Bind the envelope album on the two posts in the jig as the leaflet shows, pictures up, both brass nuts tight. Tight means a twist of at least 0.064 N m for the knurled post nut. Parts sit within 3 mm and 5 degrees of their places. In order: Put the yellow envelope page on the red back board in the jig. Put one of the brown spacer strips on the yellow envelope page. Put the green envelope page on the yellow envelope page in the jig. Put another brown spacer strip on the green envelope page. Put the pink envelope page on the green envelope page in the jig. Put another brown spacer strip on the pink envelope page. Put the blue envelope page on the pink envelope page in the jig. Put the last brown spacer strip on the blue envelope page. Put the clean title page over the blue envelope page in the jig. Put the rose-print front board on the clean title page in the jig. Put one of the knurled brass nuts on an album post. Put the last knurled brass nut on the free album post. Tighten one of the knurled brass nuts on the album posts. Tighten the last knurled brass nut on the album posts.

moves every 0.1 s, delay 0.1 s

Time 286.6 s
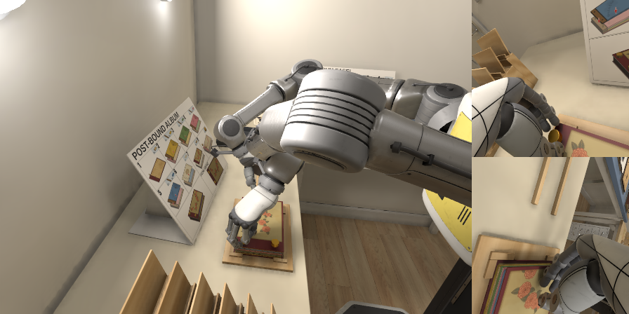C531 R523636418517564425577539550008t517538635i526562636m507563635r489544571e561564487 L508637380500600501568500573023t515469634i526430636m507430636r489456571e529534329

L500500499500447500500
L500500499500447500500t500501501i500501500m500501500
Ri503511502 L501500499500447499500t500497501i500505500m500505500
L501500499500448500500t501496501i500506500m500506500
L500501499500454500500t501494500i500506500m500506500
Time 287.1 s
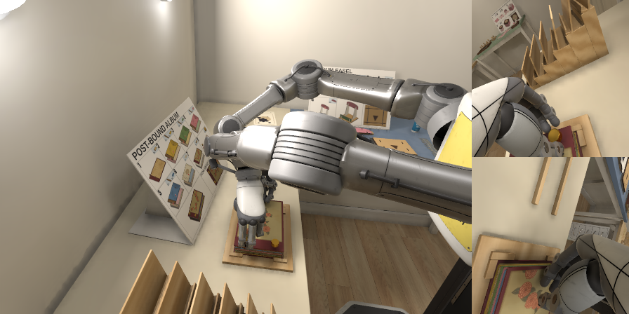C531 R523636418517564425577539550008t517538635i525563635m507563635r489544571e561564487 L508637380500600500475500597019t515468635i526433636m507432636r489456571e527548335

L500501499501463500500t501493500i500506500m500506500
L500500499501478500500t500497499i500502499m500502499
L500500499501495500500t501489497i499505498m499506497r500500499
Ri503510503 L501500499501510500500t502481493i498508496m499510494r500500497
L501499500500521500500t502483494i498508497m499509495
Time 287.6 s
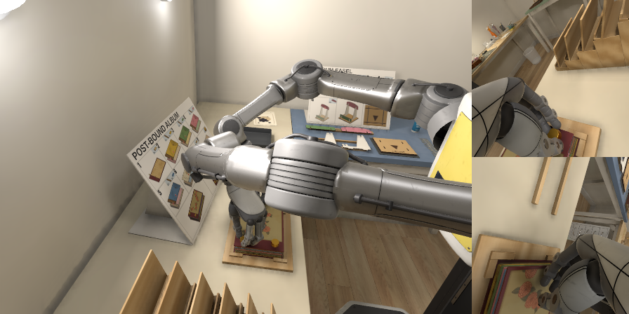C531 R523636418517564425577539550008t517538635i526563635m507563635r489544571e561564487 L508637380500600500437500578012t516464635i526437635m507435636r489456570e525556332

L501499500500529500500t501484494m500509496r500500497
L501499500500535500500t501482494m500510496r500500497e504484511
L501499499500538500500t502480493i498509497r500500497
L501498499500538500500t502477492i498510497m499512495r500500497
L501498499500538500500t502478492i498510496m499511495r500499497
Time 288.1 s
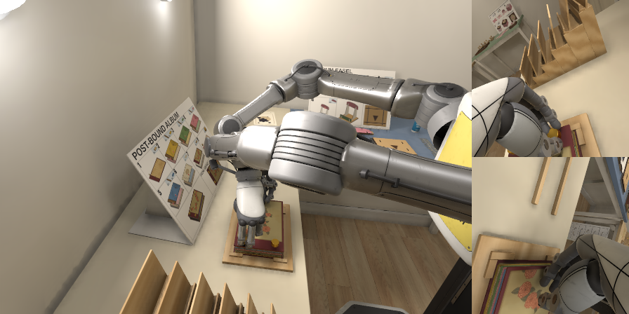C531 R523636418517564425577539550008t517538635i526563635m507563635r489544571e561564487 L508637380500600500486500599010t516463634i525437635m507436635r489456566e527548335

L500499499499538500500t502478492i498511496r500499497
L500498499499535501500t501478492r500499497
Ri502511503 L500498498500531501500t501478492r500499498
L500498498500526500500t501478492
L500498499500521500500t501478492m500509496r500498499
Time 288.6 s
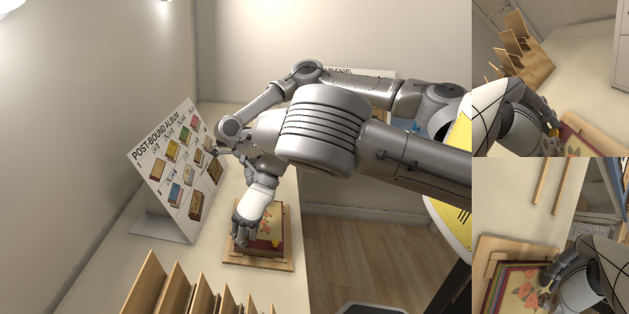C531 R523636418516564425577539550008t517538635i526562636m507563635r489544571e561564487 L509637380500600500556500583009t516463634i525437635m506438635r489455561e528539333

L499498499500514500500t501478492m500508496
Ri503511502 Lt501478491
Lt501478491m501507496
Lt501478491i498513495
Lt500479493i498512496m500506497
Lt500490497i499506498m500503498
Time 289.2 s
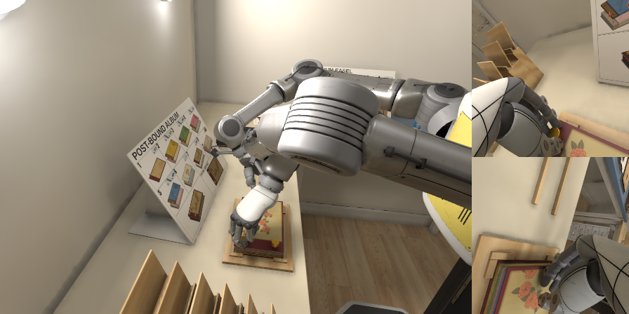C531 R523636418516564425577539550008t517538635i526563635m507563635r489544571e561564486 L509637380500600499569500573010t516464634i526436636m506439635r489453560e528536331

Lt500499500i499500500m499500500
Lt500501500i500499500m500499500
Li500499500m500498500
Li500499500
Lt500500499i500498500m500499500
Lt500503499i500495500m500494500r500501501
Lt499504500i500495500m501492500r500502505
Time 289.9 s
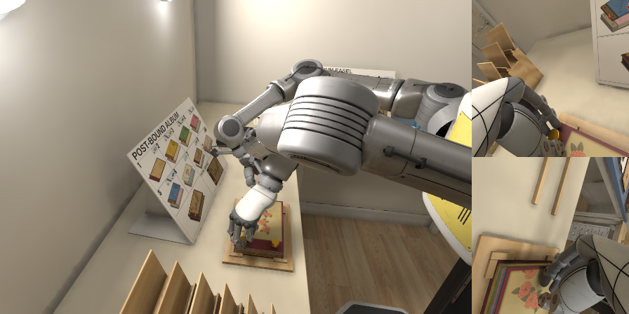C531 R523636418517564425577539550008t517538635i526563635m507563635r489544571e561564487 L508637380500600499569500573016t516467634i525434636m505436635r489453560e528536330

Lr500503507
Lt500501500m501497500r500503507
L501495499t500499500m501500500r500501506
L501488499
L507484498
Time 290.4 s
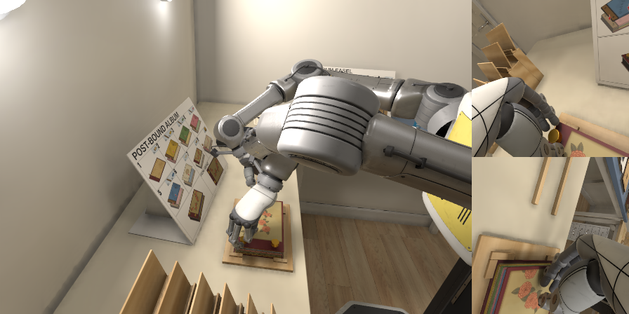C531 R523636418517564425577539550008t517538635i526563635m507563635r489544571e561564487 L508637380500600500568500573025t515470634i525429636m506429635r489457568e529535330

L517485497r500500501
L529486496e505486500
L539488494e506485502
L538490494
L528493495
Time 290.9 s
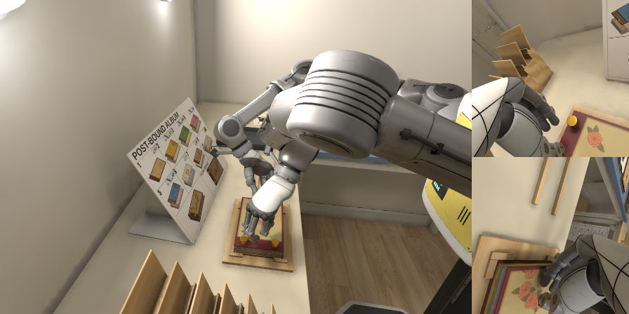C531 R523636418517564425577539550008t517538635i526563635m507563635r489544571e561564487 L520629379500600500568500573024t515470634i525429636m507429635r489457571e531528330

L517496497500493499500
L507499498500481499500
L501500499500468499500
L500501499500457500500
Ri502510503 L500500499500452500500
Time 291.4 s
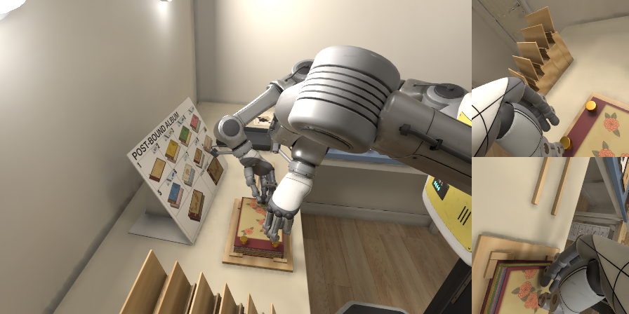C531 R523636418517564425577539550008t517538635i526563635m507563635r489544571e561564487 L528627378500600500546500589024t515470634i525429636m507429635r489457571e531529332

L500500499500450499500e493520497
L500500499501450500500
L501500499501450500500
L501501498500450499500
L500500498501450499500
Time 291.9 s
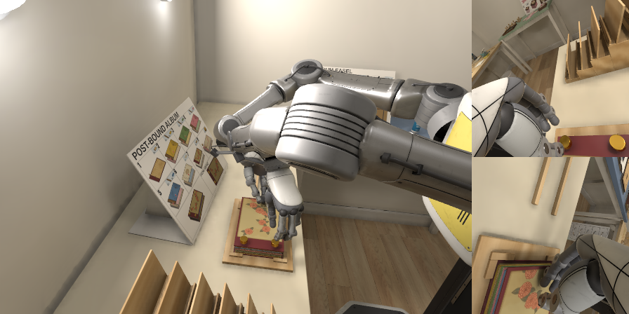C531 R523636418516564425577539550008t517538635i525562636m507563635r489544571e561564487 L528627378499600500455500589024t515470634i525429636m507429635r489457571e527539329

Ri503511502 L500500499501450500500e494512469
L500500498501450500500
L500500498501455500500
L500500498501465500500
L500500499501476500500
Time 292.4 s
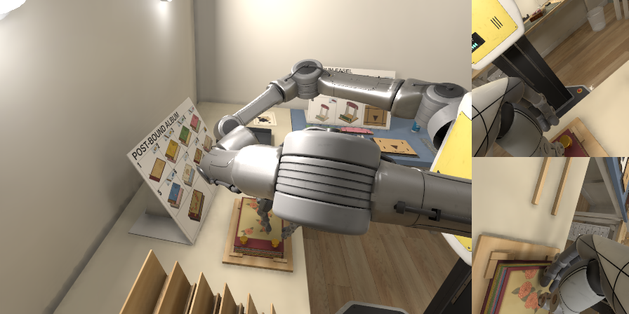C531 R523636418517564425577539550008t517538635i525563635m507563635r489544571e561564487 L528627378500600499402500518024t515470634i525429636m507429635r489457571e525544312

L500500499501487500500
L501500499501494500500
Ri503510503
hold
hold
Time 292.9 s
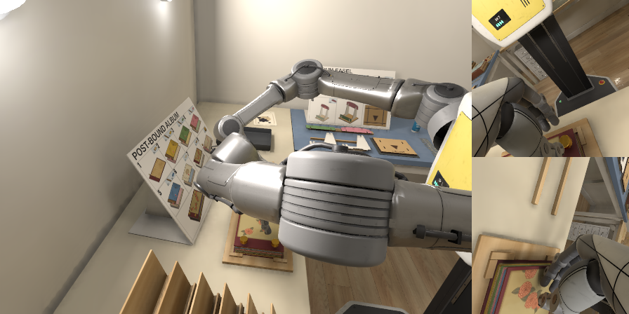C531 R523636418517564425577539550008t517538635i526563635m507563635r489544571e561564487 L528627378500600500400500493024t515470634i525429636m507429635r489457571e525545305

Ri503510502 L500501499
L500507499
L501514499
L501517499
L500515499
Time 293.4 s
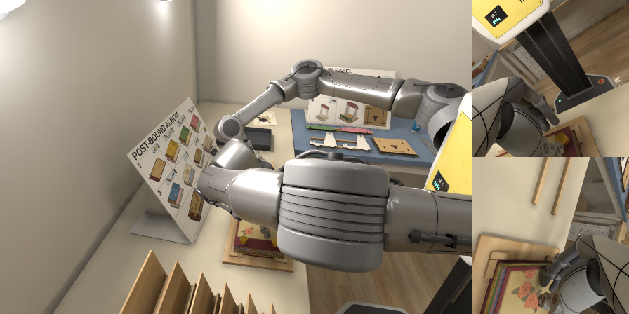C531 R523636418517564425577539550008t517538635i526563635m507563635r489544571e561564487 L528630378500600500400500494024t515470634i525429636m507429635r489457571e525547306

L500512499
L501509499
L501505500e500501502
hold
hold
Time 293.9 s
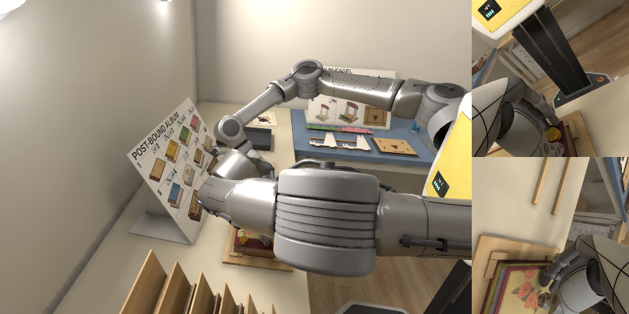C531 R523636418517564425577539550008t517538635i526563635m507563635r489544571e561564487 L528637378500600500400500494024t515470634i525429636m507429635r489457571e524550307

Lt500498500i500503500m500501500
Lt501495500i500506500m500505500
Ri502510502 Li500506500
Lt501496500i500506499m500505500
Lt501496500i500507499m500505500
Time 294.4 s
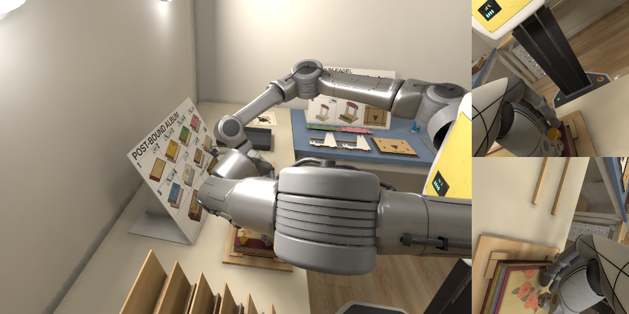C531 R523636418517564425577539550008t517538635i526563635m507563635r489544571e561564487 L528637378500600500400500494016t516466634i525434636m507433635r489457571e524550307

Ri502510503 Lt501496500i500501500m499500500
Lt500495499i499503499m499502499
Lt501489496i499505498m499505497r500500497
Lt501484494i498509496m500509496
L501499499500502500500t501485495r500500497
Ri503510502 L501499499500507500500t501485495i498510497r500500497
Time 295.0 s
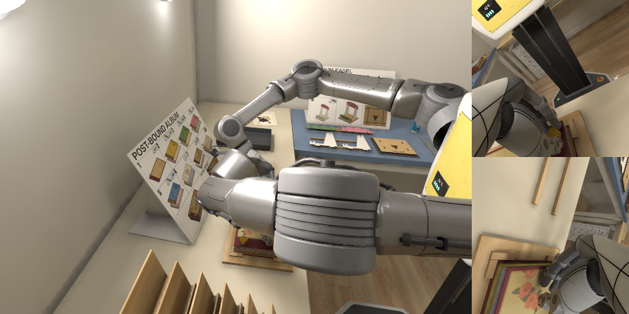C531 R523636418517564425577539550008t517538635i525563636m507563635r489544571e561564487 L528637377500600500400500493010t516462634i526436635m506435635r489457569e524550307

L501499500500516500500t501485495m500508497r500500497
L501499500500525500500t501485495r500500497
L501499500500537500500t501484495i499509497r500499497
L501499499500548500500t501484495r500499497
L501499499499552501500t501484495i498508497r500499497
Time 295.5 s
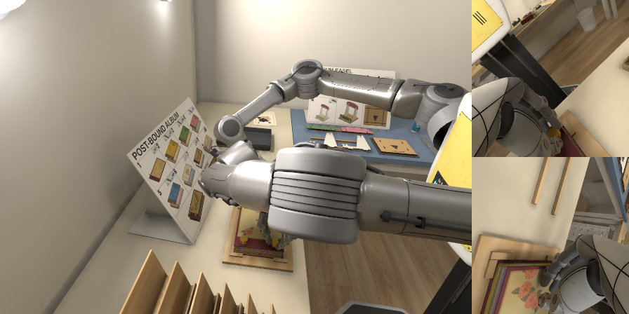C531 R523636418517564425577539550008t517538635i526563635m507563635r489544571e561564487 L528637378500600501409500541010t516463634i526438635m507436635r489456564e524550316

Ri503510503 L501499499499553501500t501484495e507486537
L501499499499553501500t501483494r500499498
L501499499499553501500t501483494
L501499499499553501500t501483494r499498499
L501499498499553501500t501483494
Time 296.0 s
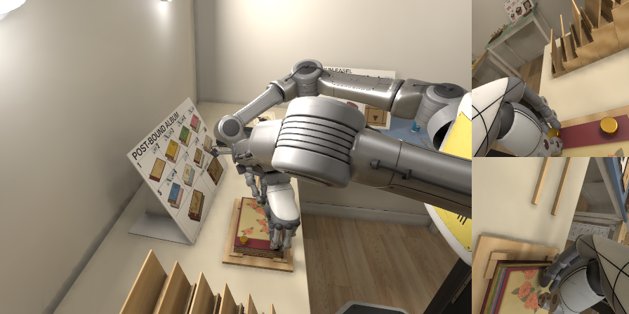C531 R523636418517564425577539550008t517538635i526562636m507563635r489544571e561564487 L528637378500600501476499597010t516463634i525438635m507436635r489455561e527543332

L500498498500553500500t501483494e508477507
Ri503511502 L500498498500553500500t501483495i499507498m500506498
L500498498500553501500t501483494i499506498
L500498498500553501500t501483494
L500499498500552501500t501482494
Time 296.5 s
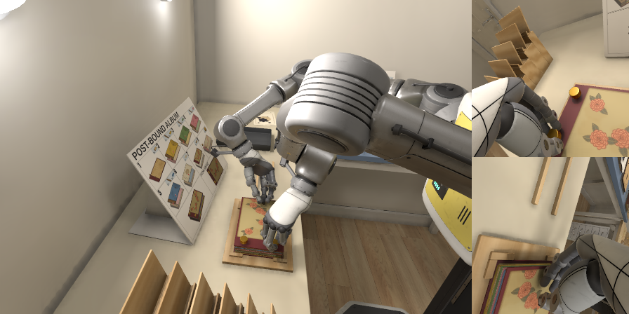C531 R523636418517564425577539550008t517538635i526562635m507563635r489544571e561564486 L528637378500600500577499564010t516464634i526439635m507437635r488453560e531530334

Ri502511503 L500499498500552501500t501482494e503481476
L500498498500553500500t501482494
L500498498500551500500t501482494
L500499498501542500500t501482494e502488468
L499498498501531500500t500486496i499504498m500504498
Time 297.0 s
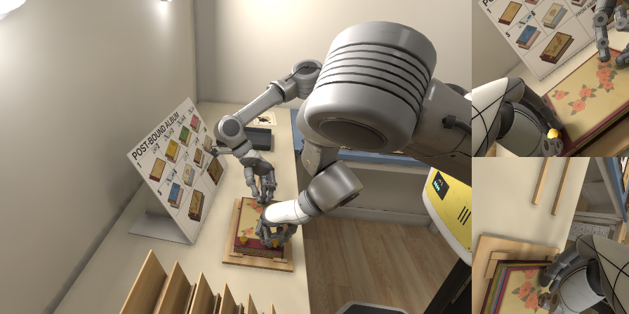C531 R523636418516564425577539550008t517538635i525563636m507563635r489544571e561564486 L528637378500600499596500472010t516464634i526438635m507437635r488453560e533521320

L499498498501519500500t500496499i500502500m500501500
L499498498501510500500t500501500i500501500m500499500
Li499500500
Ri503511502 L500499499t500501500i499500500m500499500
Li500499499m500498500
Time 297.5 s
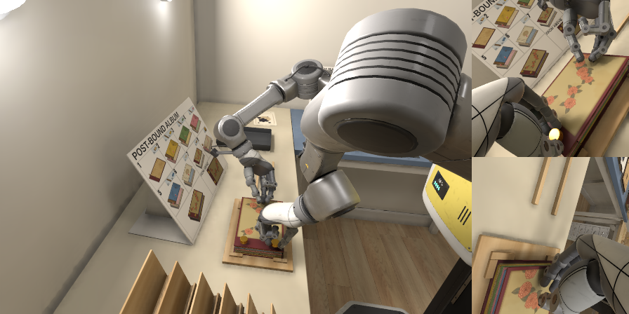C531 R523636418516564425577539550008t517538635i525563636m507563635r489544571e561564487 L528637377499600500585500448014t516467635i526437636m507436635r488453560e534518313

Lt500502499i500497499m500496500
Lt499504499i500493499m500494500r500501503
Li500493500r501503507
Lt500501500i500496500r501503507
Ri503510503 L501500500500499500500r500502507
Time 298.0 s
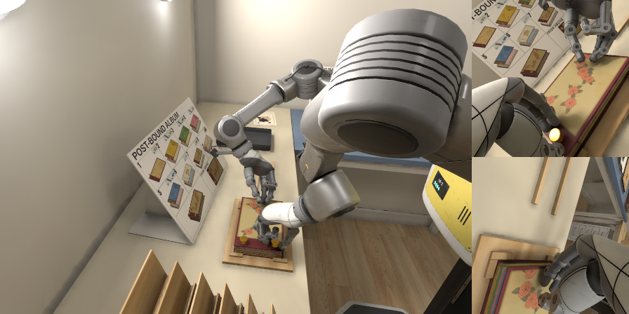C531 R523636418517564425577539550008t517538635i526563635m507563635r489544571e561564487 L528637377500600500586500449025t515471634i526430635m507430635r489455565e534518313

L501500499500496500500i500501500
L501500499500488500500t500499500r500500503
L501499500500480500500
L500500500500466500500e497509525
L500500500500453500500
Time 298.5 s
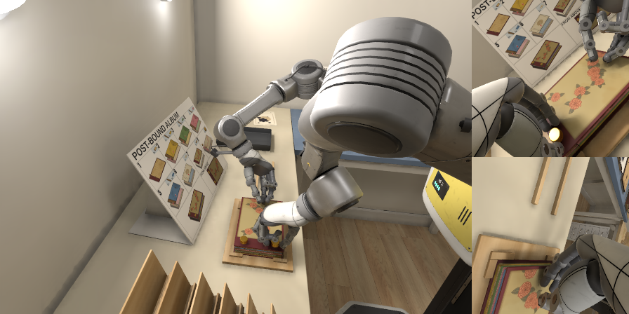C531 R523636418517564425577539550008t517538635i526563636m507563635r489544571e561564487 L528637377500600500596500471023t515469634i526430635m507430635r489457571e533520316

L501500500500447500500e497517535
L501500500500446500500
L501500500499445500500
L501500499499445499500
L500500500500445499500e495523512
